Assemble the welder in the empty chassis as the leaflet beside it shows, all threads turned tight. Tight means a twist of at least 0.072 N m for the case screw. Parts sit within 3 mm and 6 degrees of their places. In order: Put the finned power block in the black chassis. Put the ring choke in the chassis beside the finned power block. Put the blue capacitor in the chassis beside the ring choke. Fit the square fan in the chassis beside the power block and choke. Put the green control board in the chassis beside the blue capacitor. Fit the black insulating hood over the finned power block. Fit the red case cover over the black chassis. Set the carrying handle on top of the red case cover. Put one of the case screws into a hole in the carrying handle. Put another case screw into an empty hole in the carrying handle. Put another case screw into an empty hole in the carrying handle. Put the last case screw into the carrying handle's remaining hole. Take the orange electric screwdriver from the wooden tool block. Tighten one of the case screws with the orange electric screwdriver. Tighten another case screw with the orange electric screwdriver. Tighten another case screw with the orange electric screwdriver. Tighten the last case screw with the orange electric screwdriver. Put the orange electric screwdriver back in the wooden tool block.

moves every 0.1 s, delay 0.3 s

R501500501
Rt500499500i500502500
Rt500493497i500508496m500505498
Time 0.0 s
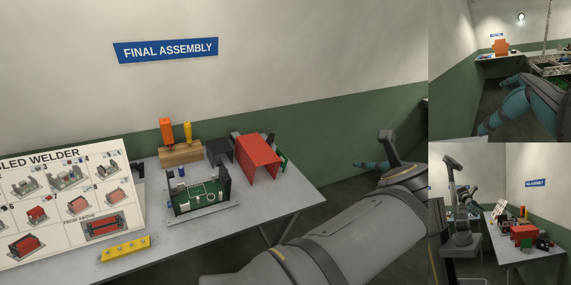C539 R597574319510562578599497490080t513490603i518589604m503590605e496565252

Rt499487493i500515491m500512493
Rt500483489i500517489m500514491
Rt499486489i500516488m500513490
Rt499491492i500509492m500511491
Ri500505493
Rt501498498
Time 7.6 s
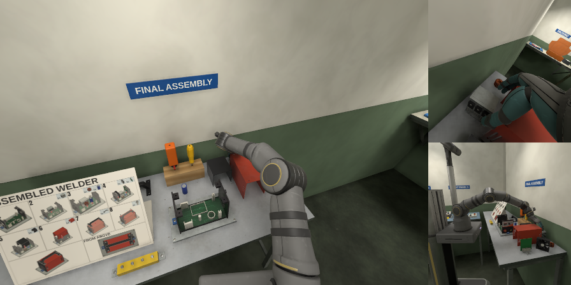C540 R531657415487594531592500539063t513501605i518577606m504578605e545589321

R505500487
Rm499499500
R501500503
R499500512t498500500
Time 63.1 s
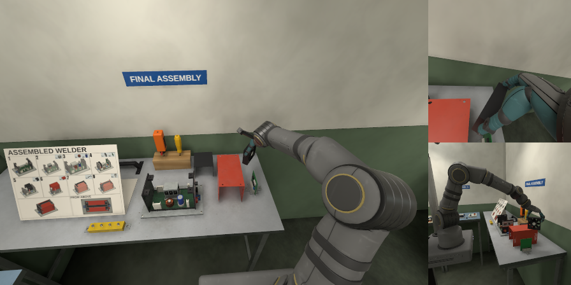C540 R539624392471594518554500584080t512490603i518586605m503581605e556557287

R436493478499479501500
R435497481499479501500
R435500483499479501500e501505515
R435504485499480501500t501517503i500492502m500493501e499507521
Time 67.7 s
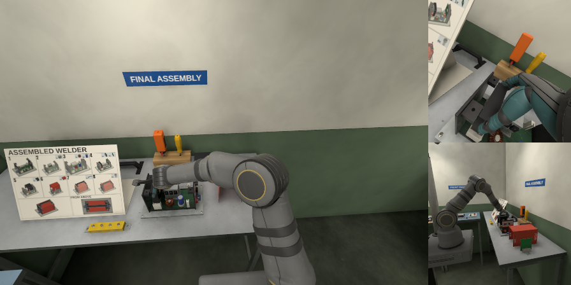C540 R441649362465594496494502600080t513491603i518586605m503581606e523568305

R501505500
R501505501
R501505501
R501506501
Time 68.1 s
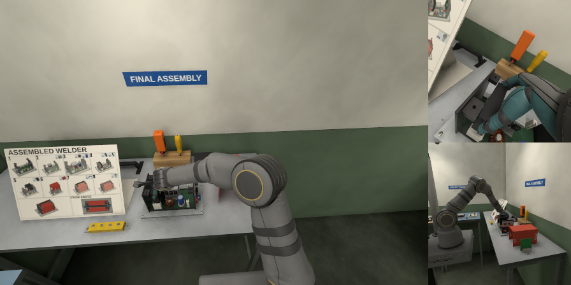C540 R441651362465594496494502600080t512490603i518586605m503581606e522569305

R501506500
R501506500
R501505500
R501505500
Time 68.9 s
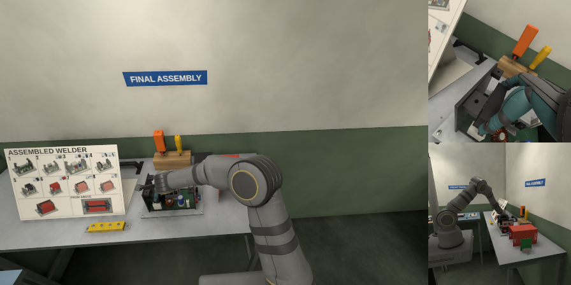C540 R441656362465594496494502600080t512490603i518586605m503581606e521570306

R501499500
hold
hold
hold
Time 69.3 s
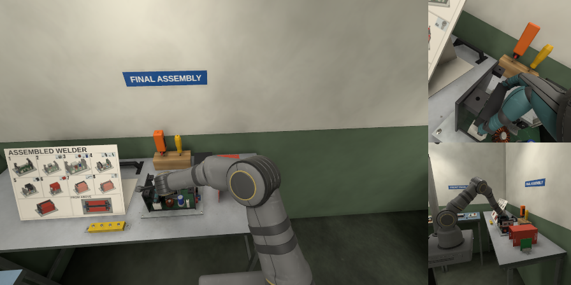C540 R441657362465594497494501600080t512490603i518586605m503581606e520571307

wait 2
R501500501t501513503i499493502m500494500
Rt500505501i500497501m500498500
Rt500499500i500501500m500501500
hold
Rt500499500i500502499m500502500
Rt500499500i500502499m500503500
Rt500498499i500505497m500505500
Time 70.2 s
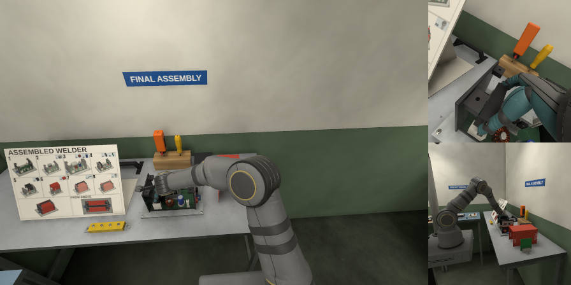C540 R441657362465594497494502600080t512488602i518587605m503582606e520571307

Rt500501500i500506496m500506499
Rt500504501i500507495m500505499
Rt500506502i500507495
Rt500507503i500502498
R501500501t500508504i500498502
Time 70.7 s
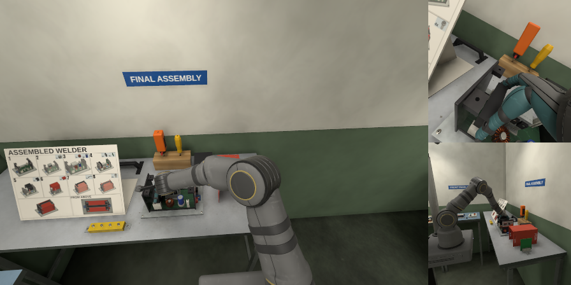C540 R441657362465594496494502600080t513483601i518590604m503588606e520571307

Rt500508503i500495504m500501500
R502495502t500507502
R503489502t500508502m500498500
R504482502501499500500t500501501i500493502m500492500
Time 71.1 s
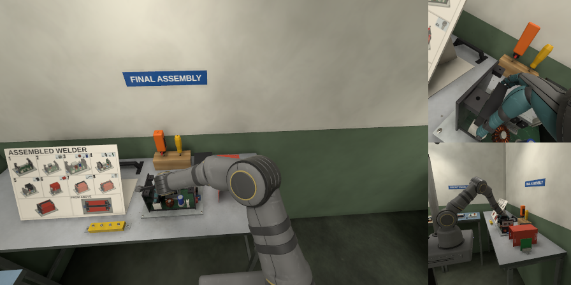C540 R441657362465594496494502600080t513486602i518594602m503589605e520571307

R505476501501497499500t500497499i500489501m500488500
R507470501500494498500t500496499i500488501m500488500
R510464502500492496500i500492499m500488500
R515463504501489494500i500492499m500488500
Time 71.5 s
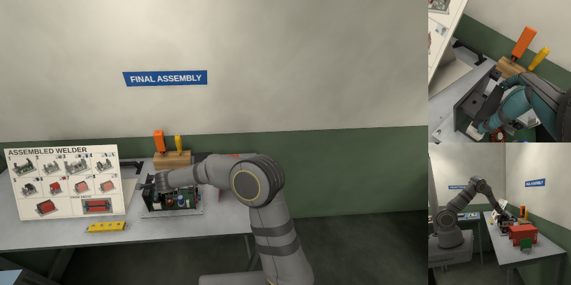C540 R442653362465594497494501600080t513491604i518585606m503585605e521569306

R521465505501486493500i500490500m500488500
R528472508502483492500i500488500m500488500
R534478510502481491500i500488500m500489500e534499502
R540485512503480491500i500489500m500495500e536502504
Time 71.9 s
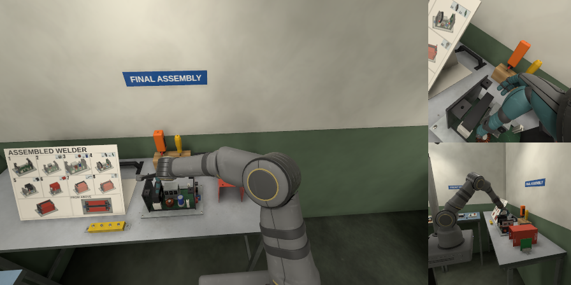C540 R446641363471596494484501599070t513488603i518573605m503570605e527565303

R544491513504480491500i500494500m500496500e537505504
R546497513505480491500t500505502i500499500m500499500e537507503
R546500512505479491500t500513504i500496499m500496499
R546503511505479491500t500504501i500499500m500499500
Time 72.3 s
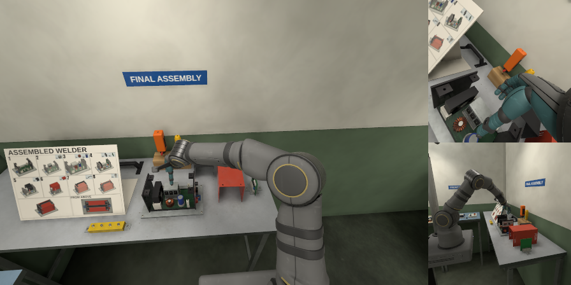C540 R458634366483598492462501592058t513488603i518558606m503559605e538564303

R546504511506479491500t500506500
R546505511507480492500t500508499
R546506510507480492500t500510499
R547505508508480493500t500509499
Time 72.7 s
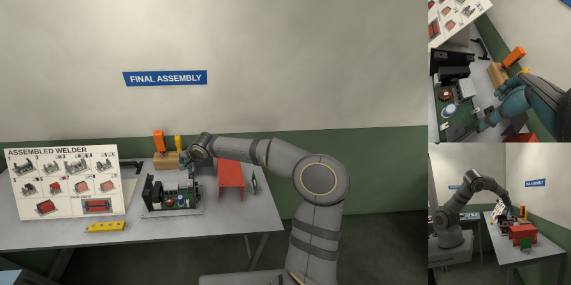C540 R475634370496600495440501580048t513495605i518556605m503556605e551567304

R547504507508479493500t500511500e539521496
R548503506508479494500t500514500e540523493
R548503505508479494500t500514500e538525491
R549502503509480495500t500505499i500497499m500498499e537525487
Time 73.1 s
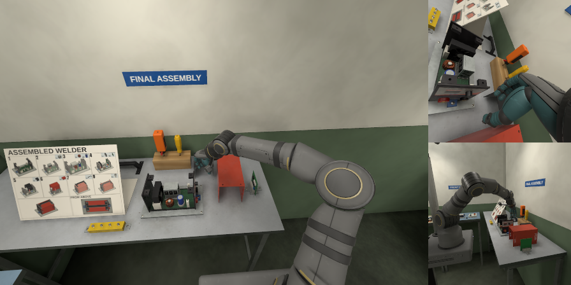C540 R491636373505600505423501563037t513506604i518556606m503556605e564572303

R548500501510480495500t500501500i499500500m501500500e535526485
R549500500510479496500t500503500i500501500m500501500
R549501500510479496500t500507499i500497499m500499499
R549504500510479497500t500501500i500501500m500501500
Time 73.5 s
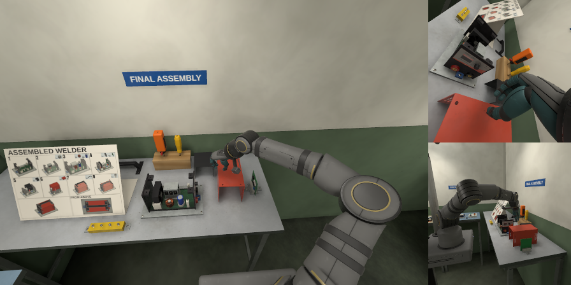C540 R508636375509598517409501542024t513519604i518555605m503556605e577580300

R548507499510480498500t500501500i500499500m500500501
R548512500509481499500t500506499i500496499m500498500
R549517501509482499500t500500501i500501500m500501500
R545520503507485499500t500499501m500501500
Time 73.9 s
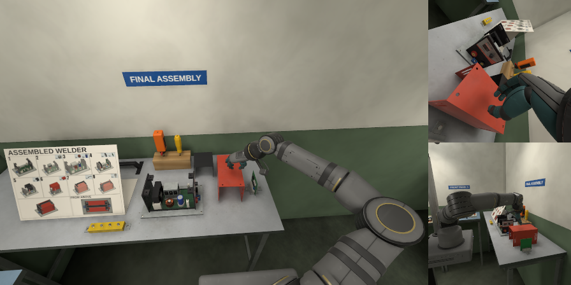C540 R526637375507595531402501518021t513522604i518555605m504556605e589590293

R538522503505490499500e509528493
R525520504
R514518504501498500500
R505512503
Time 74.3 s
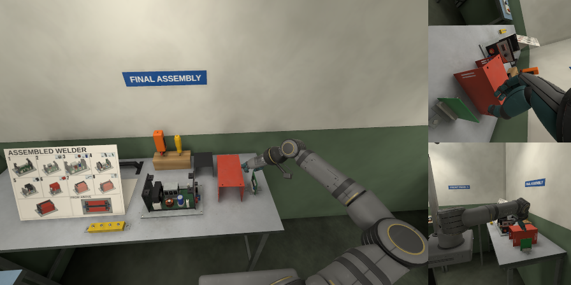C540 R542643376500591541400501497021t513522605i518555605m503556605e596602288

hold
hold
hold
hold
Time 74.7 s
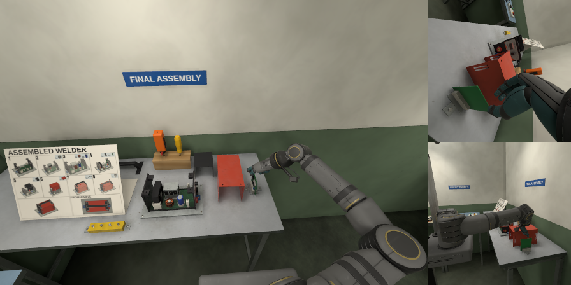C540 R547649377498590543400501494022t513522605i518556605m503557605e597608287

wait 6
R500505502
R500510502500500499500
R500516503
R500518504
R500518504
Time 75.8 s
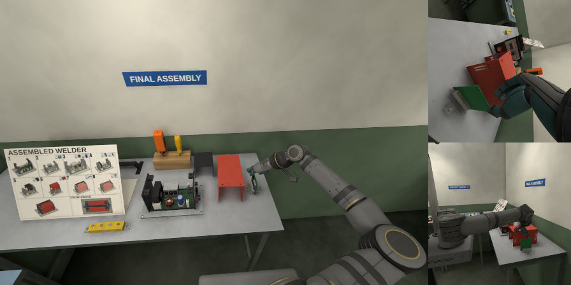C540 R547649377499590543400501494022t513522605i518556605m503557605e597608287

R500514503
R500508502
R500504501
hold
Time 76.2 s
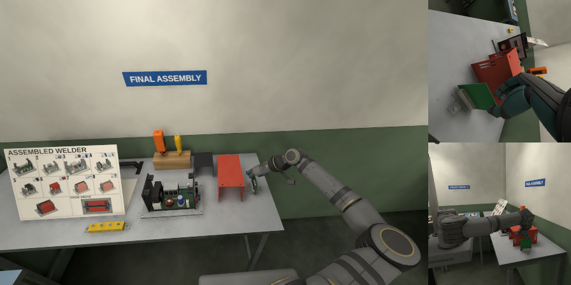C540 R547655378499590543400502494022t513522605i518556605m503557605e597610288

hold
Rt500504500i500499500m500497500
Rt500506500i500496500m500495500
Rt500506500m500495500
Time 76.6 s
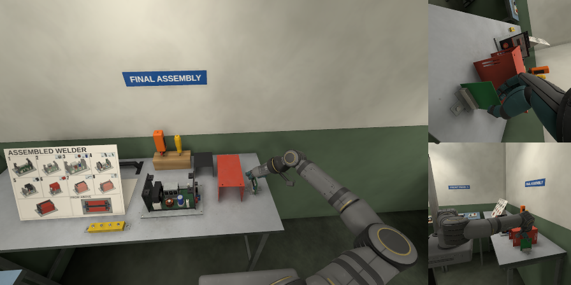C540 R547658379499590543400502494022t513522605i518556605m503557605e597611288

Rt500506500i500496500m500495500
Rt500506500i500496500m500495500
Rt500505500i500496500m500495500
Rt500506500i500496500m500495500
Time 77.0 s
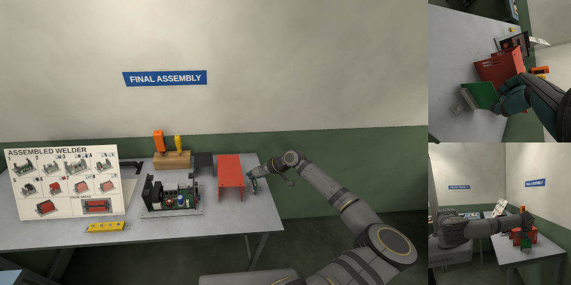C540 R547657379499590543400502494012t513527605i518553605m504552605e597611288

Rt500506500i500496500m500495500
Ri500496500m500495499
Rt500501499i500495500m500500499
Ri500495500m500500499
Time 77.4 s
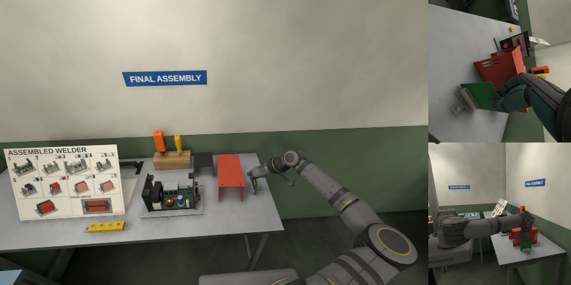C540 R547657379499590543400502494001t513533605i518548605m503546606e597611288

Rt500509497i500498499m500497499
R500499500t501515495i499496497m500495498
R500494500t501517495i499495497m500495498
R500488500t501514495i499493497m501494498
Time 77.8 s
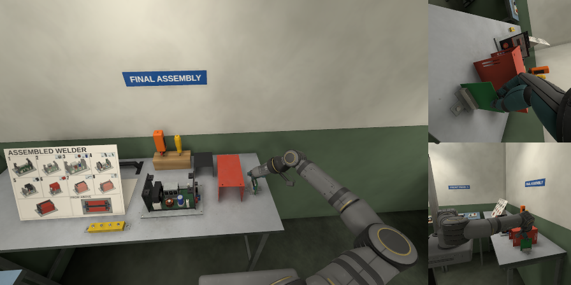C540 R547657379499590543400502494000t513533605i518545606m503546605e597611288

R500484500m501493497
R500482500i500492497
R500483501
R500484501t501514495
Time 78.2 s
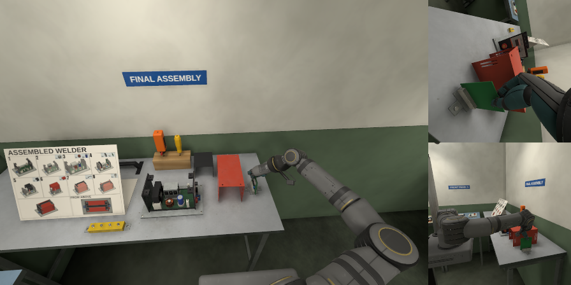C540 R547655378499590543400502494000t513536605i517546605m503546606e597611288

R500490500
Rt501515494i499491496
hold
hold
